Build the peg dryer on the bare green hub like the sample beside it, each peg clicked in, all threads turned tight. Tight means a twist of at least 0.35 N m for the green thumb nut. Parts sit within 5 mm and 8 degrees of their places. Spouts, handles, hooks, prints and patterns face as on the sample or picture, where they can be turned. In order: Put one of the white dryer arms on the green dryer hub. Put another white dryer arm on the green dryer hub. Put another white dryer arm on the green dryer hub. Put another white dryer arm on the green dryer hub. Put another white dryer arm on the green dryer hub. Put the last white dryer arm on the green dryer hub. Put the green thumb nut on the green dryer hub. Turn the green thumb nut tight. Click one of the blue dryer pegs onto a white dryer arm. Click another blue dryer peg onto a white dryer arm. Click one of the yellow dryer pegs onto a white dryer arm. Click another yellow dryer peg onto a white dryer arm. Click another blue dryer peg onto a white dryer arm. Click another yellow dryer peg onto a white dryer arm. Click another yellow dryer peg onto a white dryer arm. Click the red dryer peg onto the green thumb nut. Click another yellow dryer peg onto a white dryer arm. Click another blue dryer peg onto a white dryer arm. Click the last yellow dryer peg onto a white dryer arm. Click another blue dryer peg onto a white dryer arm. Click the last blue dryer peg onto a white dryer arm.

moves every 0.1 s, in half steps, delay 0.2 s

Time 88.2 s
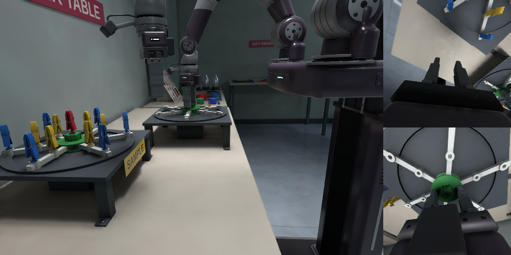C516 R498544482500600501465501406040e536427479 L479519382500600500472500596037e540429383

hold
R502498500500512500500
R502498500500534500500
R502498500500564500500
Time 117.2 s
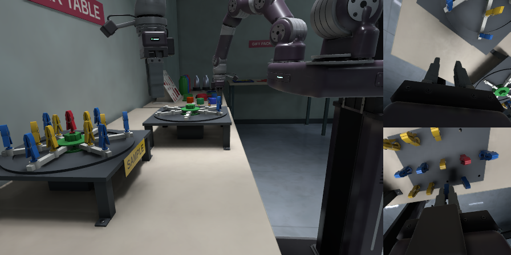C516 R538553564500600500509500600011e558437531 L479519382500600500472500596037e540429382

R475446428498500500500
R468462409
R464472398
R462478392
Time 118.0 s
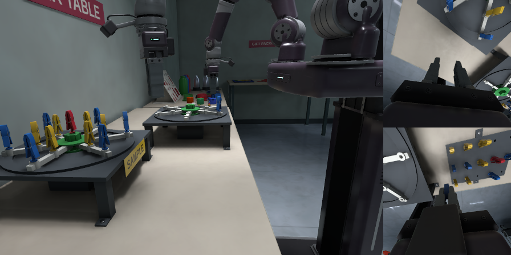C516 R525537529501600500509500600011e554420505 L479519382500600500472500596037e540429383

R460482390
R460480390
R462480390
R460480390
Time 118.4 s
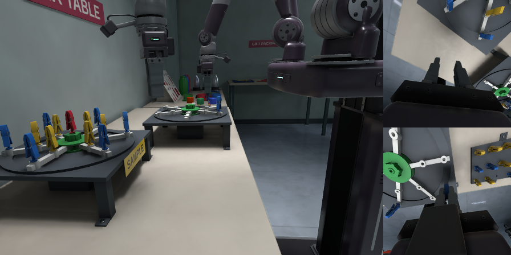C516 R516533506501600500510500599011e552417492 L479519382500600500472500596037e540429383

R460482390
R460486388
R460492388
R460496390
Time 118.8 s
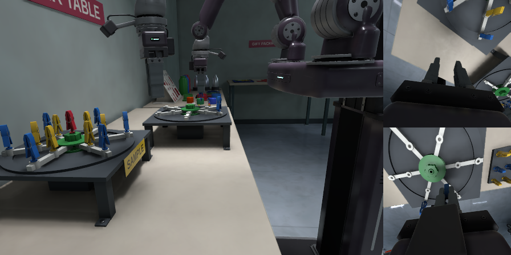C516 R508530483501600500510500599011e549416480 L479519382500600500472500596037e540429383

R460498390
R461500394497502503500
R464502398
R473508418
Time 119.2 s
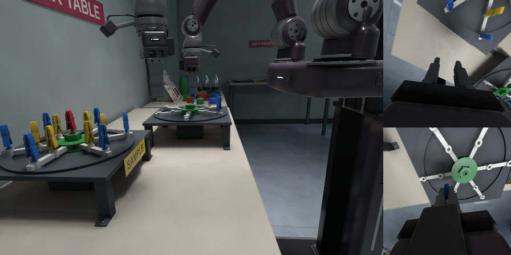C516 R499529461500600500511500599011e544419469 L479519382500600500472500596037e540429383

R481512445498500500500
R491514471
R498508490
R500504498
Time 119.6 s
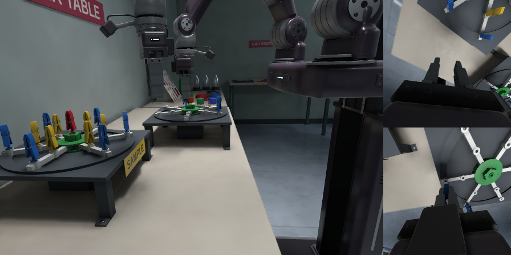C516 R494532449500600499511501599011e541423462 L479519382500600500472500596037e540429382

hold
R502500501
hold
hold
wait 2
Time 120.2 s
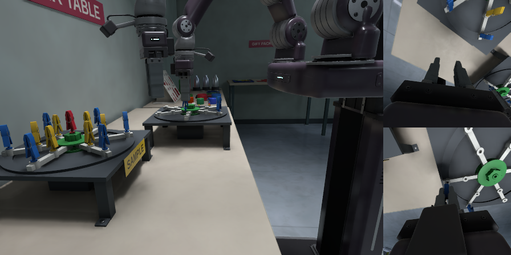C516 R494532448500600499511501599011e540423462 L479519382500600500472500596037e540429382

R502498501
R503498503
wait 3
R504506501
R506514501
R506512501
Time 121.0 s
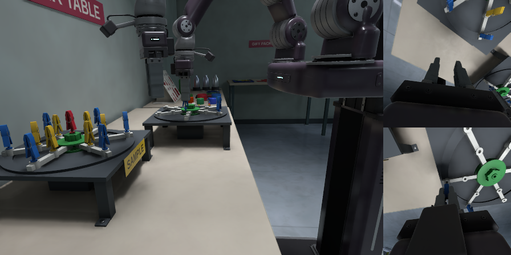C516 R494532449500600499511501599011e540424462 L479519382500600500472500596037e540429383

R502506501
R502502501
hold
hold
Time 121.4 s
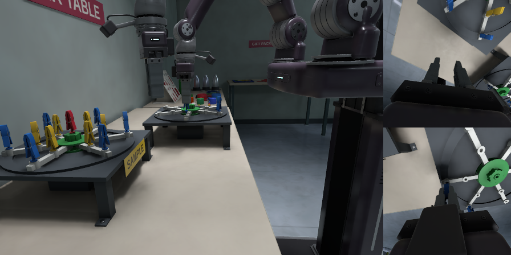C516 R495535449500600499511501599011e540425462 L479519382500600500472500596037e540429383

hold
R500500500500498500500
R500504500
R502510500
R502514501
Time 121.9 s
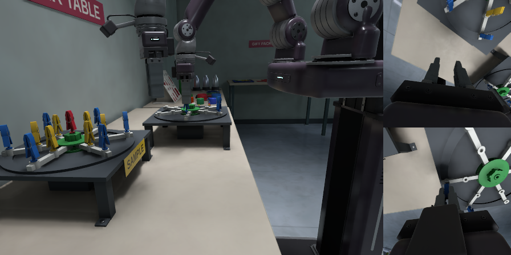C516 R495535449500600499510501599011e539425462 L479519382500600500472500596037e540429383

R502522501
R502528501
R502532501
R502532501
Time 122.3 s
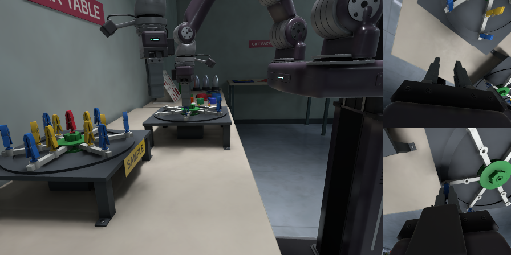C516 R494538449500600499510501599011e538427461 L479519382500600500472500596037e540429382

R502536501
hold
hold
R502518501
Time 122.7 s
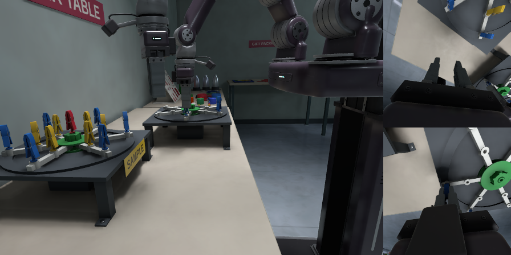C516 R494539449500600500510501599011e537428461 L480519382500600500472500596037e540429383

R504504501 L496500501
R506498501500496498500
R508494500500494500500
hold
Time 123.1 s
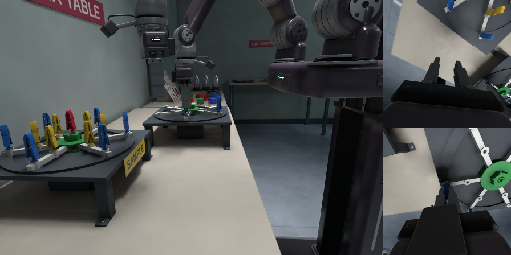C516 R494539449500600499510501599011e538427461 L479519382501600500472500596037e540429382

R506494501
hold
hold
hold
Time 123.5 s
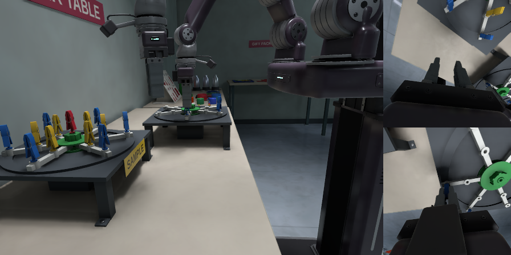C516 R495538448500600499507501600011e539426461 L479519382500600500472500596037e540429382

hold
R502498501500500500523
hold
hold
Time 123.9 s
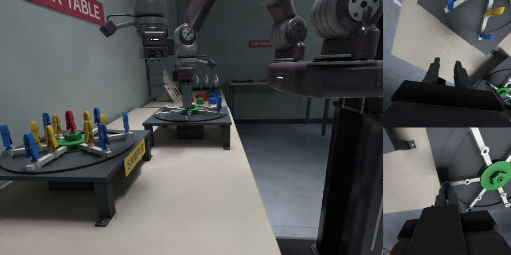C516 R495538448500600499508501600012e538426461 L479519382500600500472500596037e540429382

hold
R502498501
R502486501
R502470501
R503450503
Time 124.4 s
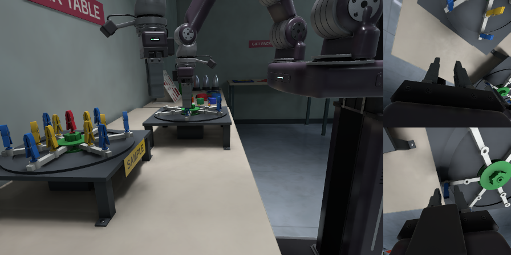C516 R495538449500600499508501600034e539426461 L479519382500600500472500596037e540429382

R505440511
R509454529
R513480546
R518504570
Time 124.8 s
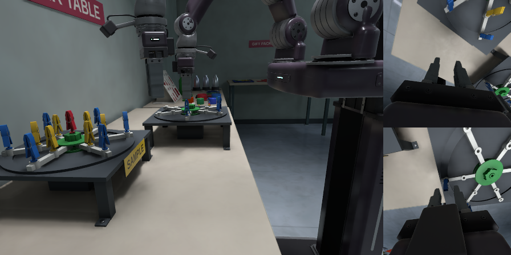C516 R496528450500600499508501600034e544419464 L479519382501600500472500596037e540429382

R523516589
R526520603
R527522609
R530524612
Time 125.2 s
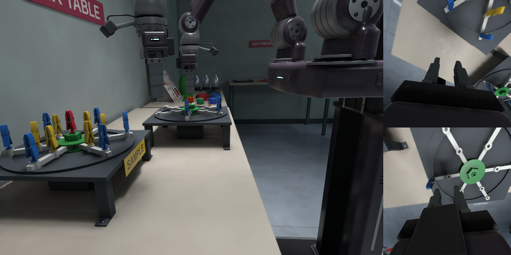C516 R499529466500600499507501600034e545418473 L479519382501600500472500596037e540429382

R530524612
R530524612
R528522613
R528524613
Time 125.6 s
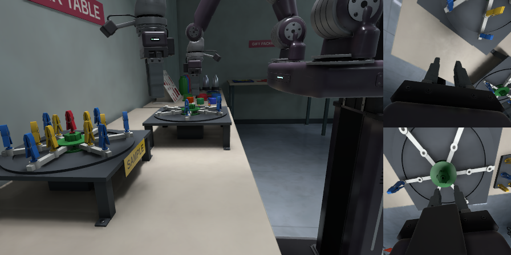C516 R505534489500600498507502600034e546419485 L479519382500600500472500596037e540429382

R530524612504502499500
R530524612
R528522613
R528522613
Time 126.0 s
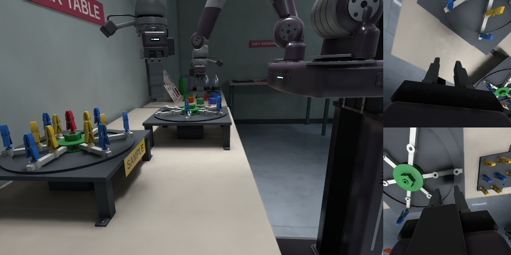C516 R511539512500600498508502600034e546423499 L479519382500600500472500596037e540429382

R528522613
R528524611
R528524613
R527522609
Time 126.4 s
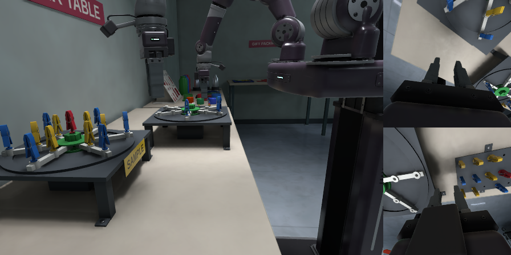C516 R517544536500600498508502600034e548429514 L479519382500600500472500596037e540429382

R526520605
R523520589
R519524572
R511538549
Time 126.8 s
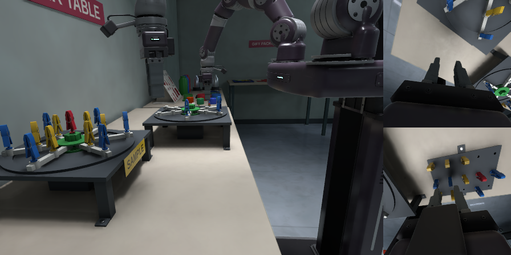C516 R522549558500600498508502600034e551437526 L479519382500600500472500596037e540429382

R506554527
R503560512
R501554504
R501534498
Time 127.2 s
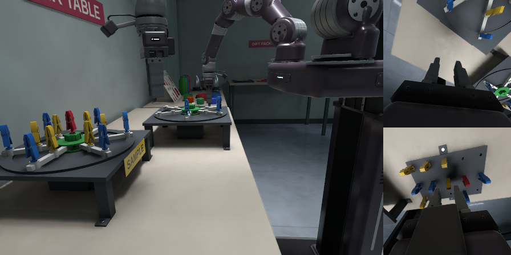C516 R525558567500600498508502600034e550447533 L479519382500600500472500596037e540429382

R501514498
hold
hold
hold
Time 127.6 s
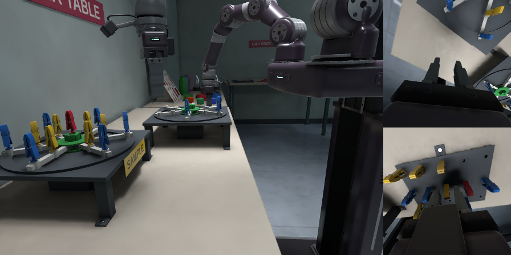C516 R525565567500600499508501600034e549450534 L479519382500600500472500596037e540429382

hold
hold
R501498496
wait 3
R500496498500500500466
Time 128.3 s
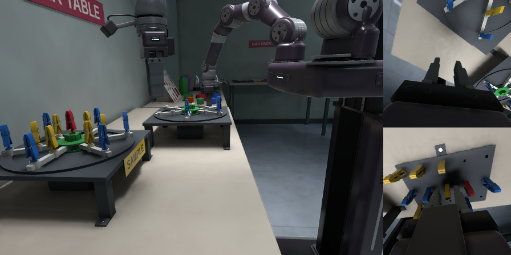C516 R525565566500600499508501600034e549450533 L479519382500600500472500596037e540429382

hold
hold
hold
hold
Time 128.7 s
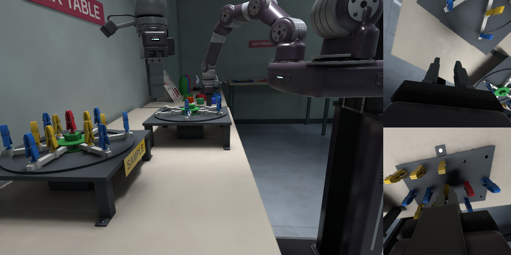C516 R524565567500600499508501600011e549450533 L479519382500600500472500596037e540429382

hold
R501494498
R503484497
R503466495
R501442494
R496424482
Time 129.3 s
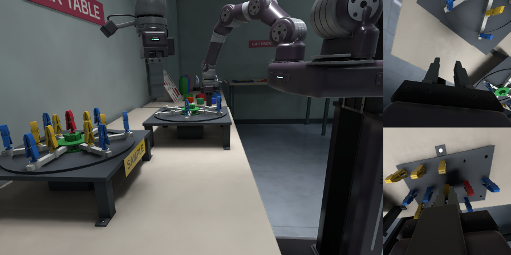C516 R524563566500600499508501600011e549448533 L479519382500600500472500596037e540429382

R494418466
R490428447
R483446426
R477462409
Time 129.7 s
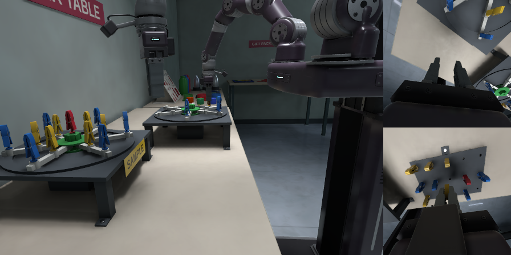C516 R523548562500600500508500600011e551435525 L479519382501600500472500596037e540429382

R472470400
R473476393
R473478391498502500500
R473478391
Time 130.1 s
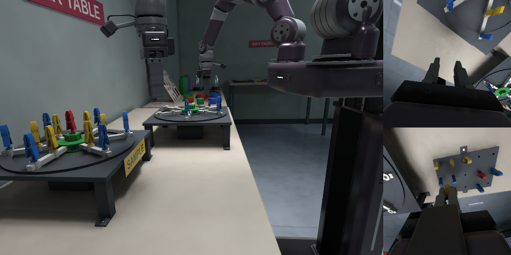C516 R518540543500600500508500600011e550426512 L479519382501600500472500596037e540429382

R473478391
R473480391
R473480391
R473478391
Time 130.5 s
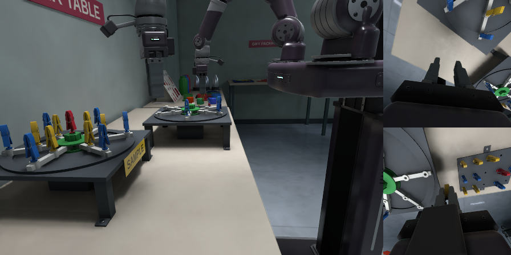C516 R512536521501600500509500600011e548421499 L479519382500600500472500596037e540429383

R473478393
R473478393
R473480393
R473486393496500501500
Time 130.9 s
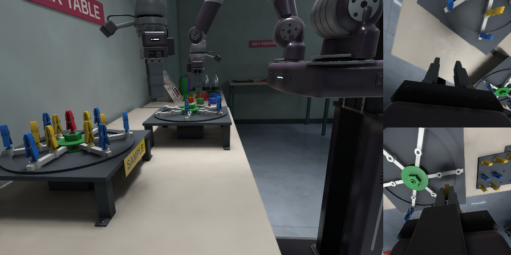C516 R506531499501600500509500600011e547418486 L479519382500600500472500596037e540429383

R471492392
R472498396
R475504401
R480510423
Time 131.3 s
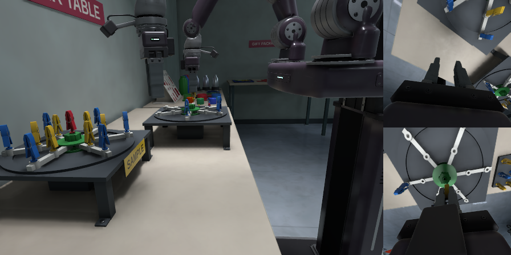C516 R500529477501600500509500600011e545418475 L479519382500600500472500596037e540429383

R489516451
R496514476
R498508492
hold
